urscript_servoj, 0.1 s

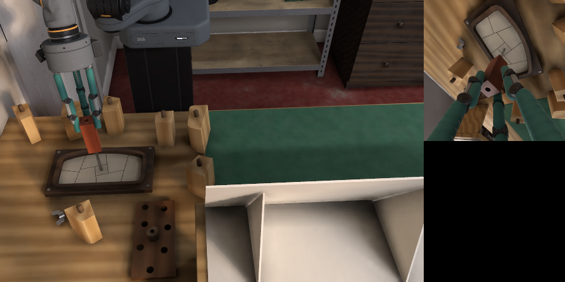R joints 38 -31 14 103 -4 53 -129, 605 -111 1030, 33 8 -94, -92 -20 -34, 37. Torso joints 732. Base. Camera 1332 154 1718, -69 3 -73, 4 100 -1
servoj([0.6629, -0.5450, 0.2378, 1.7935, -0.0758, 0.9261, -2.2452])
rq_move(182)
set_torso([0.732])
set_base([0.000, 0.000, 0.0000])

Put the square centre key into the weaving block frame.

servoj([0.6729, -0.5593, 0.2691, 1.8567, -0.0277, 0.8136, -2.2318])
rq_move(255)
